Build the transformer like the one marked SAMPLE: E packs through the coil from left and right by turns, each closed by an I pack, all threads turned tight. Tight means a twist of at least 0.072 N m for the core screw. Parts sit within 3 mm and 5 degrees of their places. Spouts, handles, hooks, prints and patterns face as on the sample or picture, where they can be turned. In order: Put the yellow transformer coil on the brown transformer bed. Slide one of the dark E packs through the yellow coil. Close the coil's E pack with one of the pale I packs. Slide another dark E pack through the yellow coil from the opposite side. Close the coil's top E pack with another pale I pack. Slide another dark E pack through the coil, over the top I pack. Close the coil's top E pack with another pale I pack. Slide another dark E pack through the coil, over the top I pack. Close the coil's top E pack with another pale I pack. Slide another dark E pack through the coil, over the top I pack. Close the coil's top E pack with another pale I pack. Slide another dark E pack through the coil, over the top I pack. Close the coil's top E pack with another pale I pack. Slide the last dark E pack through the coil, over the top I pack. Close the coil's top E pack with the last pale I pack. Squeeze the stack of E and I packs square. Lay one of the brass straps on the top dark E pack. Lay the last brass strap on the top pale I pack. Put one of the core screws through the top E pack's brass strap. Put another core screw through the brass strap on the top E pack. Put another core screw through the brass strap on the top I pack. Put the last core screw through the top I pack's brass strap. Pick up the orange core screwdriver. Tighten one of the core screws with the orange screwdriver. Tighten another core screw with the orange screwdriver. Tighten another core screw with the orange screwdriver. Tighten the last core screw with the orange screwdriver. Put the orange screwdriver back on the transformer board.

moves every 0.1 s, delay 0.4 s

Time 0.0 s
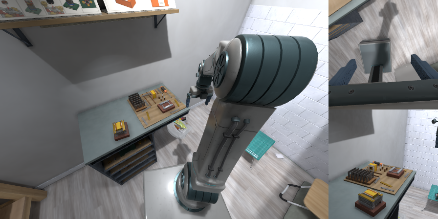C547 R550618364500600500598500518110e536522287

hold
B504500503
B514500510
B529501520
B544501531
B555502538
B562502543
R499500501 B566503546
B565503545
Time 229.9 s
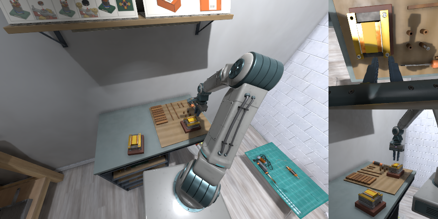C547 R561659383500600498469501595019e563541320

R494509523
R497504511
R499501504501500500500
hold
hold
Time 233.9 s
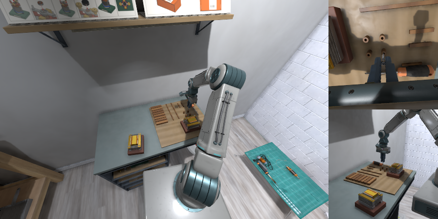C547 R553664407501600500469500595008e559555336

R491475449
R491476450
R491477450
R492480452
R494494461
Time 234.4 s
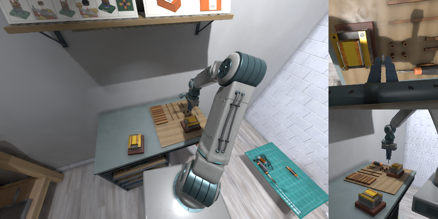C547 R549653385501600500469500595008e556538318

R495509472
R497519486
R499519495
R500512500
hold
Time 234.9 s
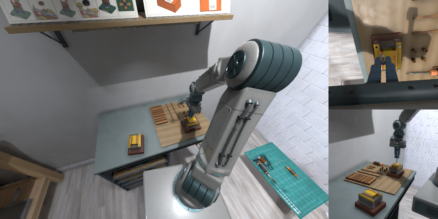C547 R546647365501600500469500595008e550528303

R500500500
hold
hold
R500502498
R500504496501500500500
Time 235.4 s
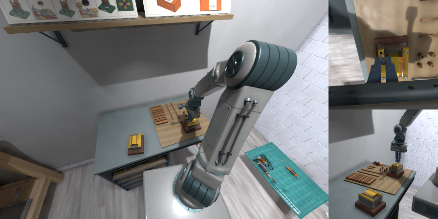C547 R545653362501600499469501595008e551529304

R501505496
R501504498
R500504499
R499504500
hold
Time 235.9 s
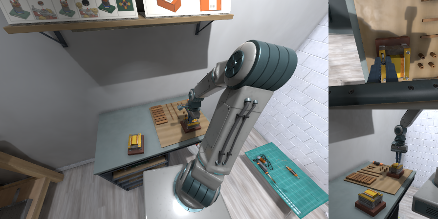C547 R545654361501600500469500595008e551529304

hold
hold
R500506499
R500513499
R500517500
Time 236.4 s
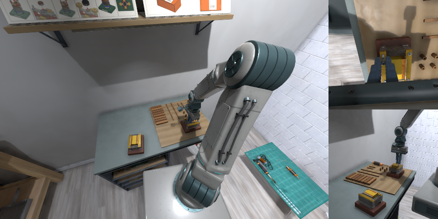C547 R545655361501600500469500595008e551530305

R501516500501500500500
R500514500
R500511499
R500506500
hold
hold
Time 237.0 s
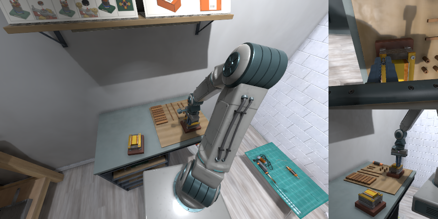C547 R545661361501600500469500595008e552532309

R500500500500500500510
R500500500500500499506
hold
R500500500500500500500
hold
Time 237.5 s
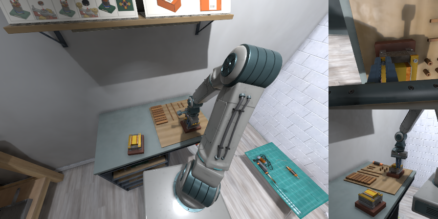C547 R545664361501600501469499595008e553533312

hold
hold
hold
hold
R500490500500500500532
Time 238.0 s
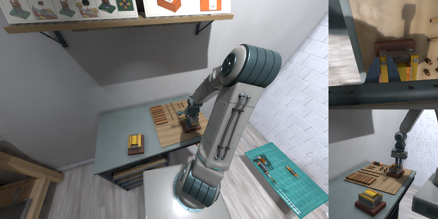C547 R545664361501600501470499595014e552533312

R500480502500501500500
R503475510500506500500
R506479521500512500500
R507490530499517500500
R508501533499520500500
R508508534500520500500
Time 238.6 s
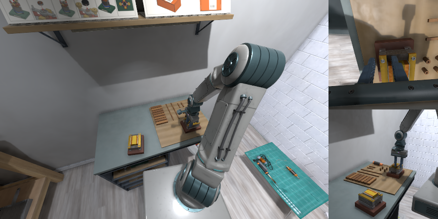C547 R545661361501600501470499595046e552532309

R509509535500520500500
R508509535500520500500
R509508535500521500500
R508508534501521500500
R508508534501520500500
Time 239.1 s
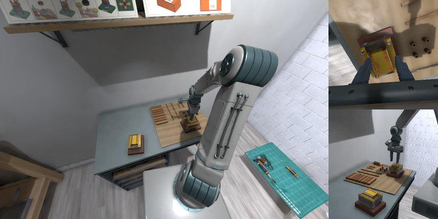C547 R549656375501600500498500600046e552535314

R508508534500520500500
R508509535500520500500
R509509534500520500500
R509508534500520500500
R509508534501520500500
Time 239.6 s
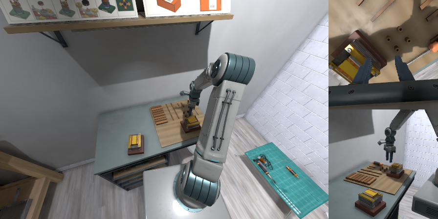C547 R553661394501600500536500593046e553546330

R508508534501520500500
R508508534500520500500
R508508535500520501500
R509509534500520500500
R509508532501520500500
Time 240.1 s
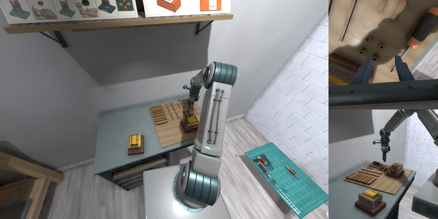C547 R557665410501600499564500577046e552556339

R507507529501517500500
R506506525501515500500
R506505521500512500500
R504504517500510500500
R502503510500506500500
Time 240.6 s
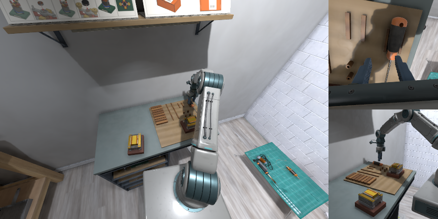C547 R561669429500600499588500548046e551574351

R501501504
hold
hold
hold
R498506505
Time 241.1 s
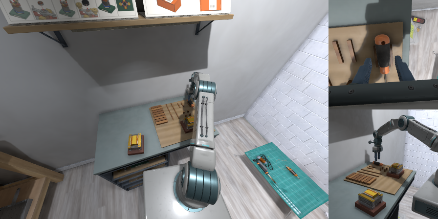C547 R563671437500600499595500532046e550584356

R495513510
R495520510
R498520506
R500518501
R500515500
R499510500
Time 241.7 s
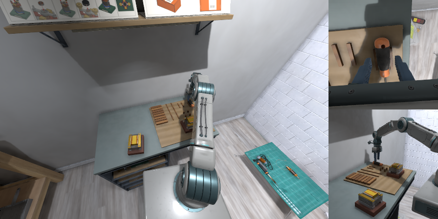C547 R562673439500600499595500532046e550588357

R500504500
hold
hold
R500501500500500501482
R500500500
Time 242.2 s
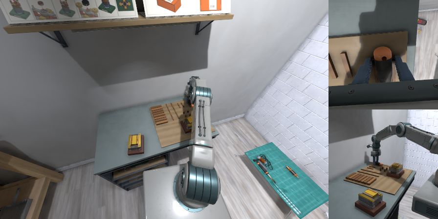C547 R561681441500600499595500532046e550595359

R499500500
R499500500500500500500
R499500500500500500493
R499500500500500500504
hold
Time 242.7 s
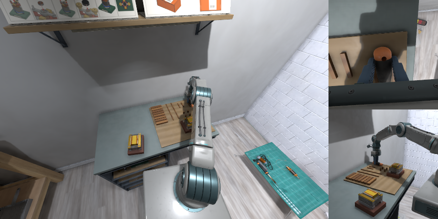C547 R561681441500600500595500532033e550595359

hold
R500500500
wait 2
R500490500
R500479499500501500500
R498466496501505499500
R497463491503509499500
R494469486504514498500
R493481482504517498500
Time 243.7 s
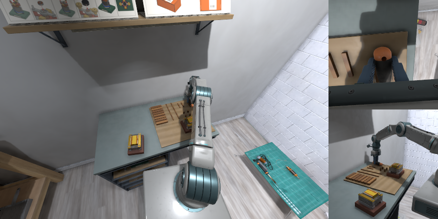C547 R561678441500600500595500532033e550592358

R493490481504519497500
R494493482505520497500
R494495481505520497500
R494496481505520497500
R493496481505519497500
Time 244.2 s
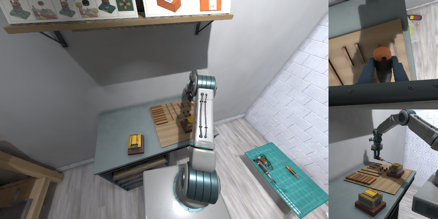C547 R559666435503600506599496511033e546575353

R493496481505519497500
R493496481505519497500
R493496481505519497500
R493496481505519497500
R494496480505519498500
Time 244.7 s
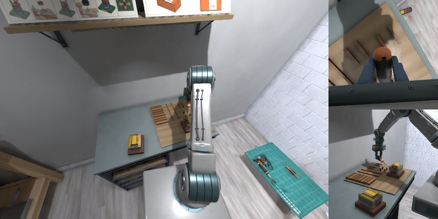C547 R556663425511598513597492476033e537561345

R494496480505519498500
R494497480505520497500
R494496480505520497500
R494497480505519497500
R495496480505519497500
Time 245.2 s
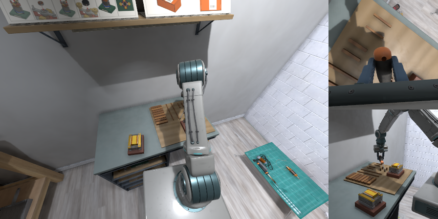C547 R553662415521596517583492444033e526553339

R494496480505519497500
R493496480505520497500
R494498480505519497500
R495502483504517497500
R495506486503513498500
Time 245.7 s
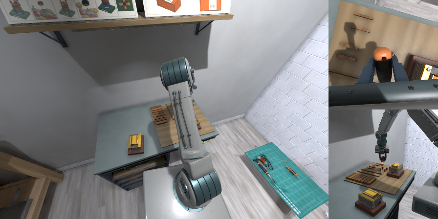C547 R550660405531593517559495419033e512549333

R494509490501508499500
R492506494500503501500
R487494495499500504500
R483481495498500508500
R476472492496500511500
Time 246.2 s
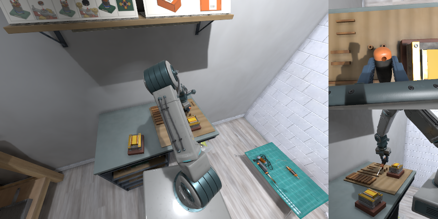C547 R547661397540591514533500406033e499550328

R471469490495499513500
R469471490495500514500
R467474489496500514500
R464478488496500513500
R461481487496500513500
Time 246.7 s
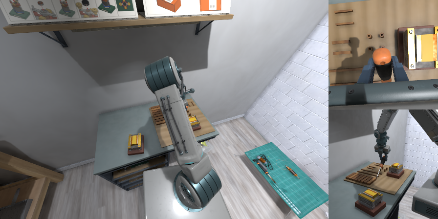C547 R539654394530595510532500405032e500546324

R459486487495500513500
R461490488496500512500
R468494490
R476497491499500504500
R486499495
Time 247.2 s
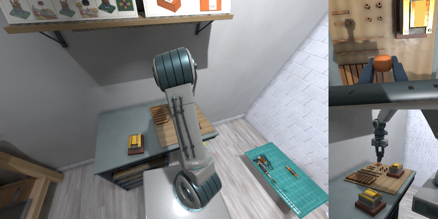C547 R521643388509600504532501405032e508536315

R495500498499500502500
hold
hold
R503491501500500501490
R506482502
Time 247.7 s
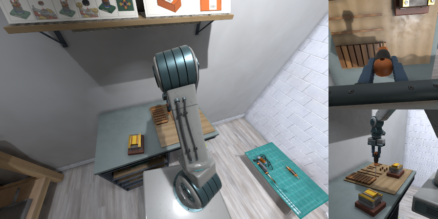C547 R509641384500600501532501405032e508534311

R506468502
R503460501501500499500
R500454500
R503456499500499500500
R518471496499495500500
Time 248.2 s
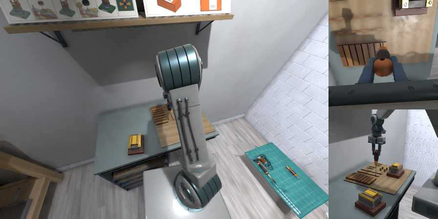C547 R511636384499600500532501405031e509533310

R535488492499491500500
R545499489500488500500
R546500488500487500500
R543501488500487500500
R540501489499489500500
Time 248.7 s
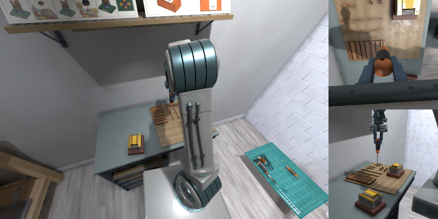C547 R515618383499600501536501407031e515528302

R532501492500491500500
R523501494500490499500
R512500497500474499500
R504499499500456500500
R500499501500446500500
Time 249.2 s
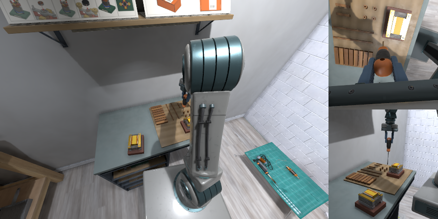C547 R537618377498600500555501416031e523525298

R500500500500443500500
R500500500500443500500
R500500500500443500500
R500500500500443500500
R500500500500442500500
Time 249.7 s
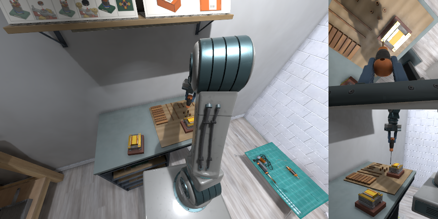C547 R541618376499600500593501464031e526525298

R500499500500442500500
R500499500501443500500
R500500500501443500500
R500500499500442500500
R500500500500442500500
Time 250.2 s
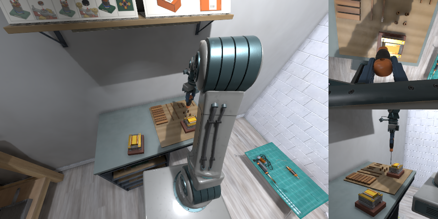C547 R541618376499600499574501567031e530525298

R500499500500443500500e501499500
R500499500500443500500
R500500500500442500500
R501500500501443500500
R501500500501446500500
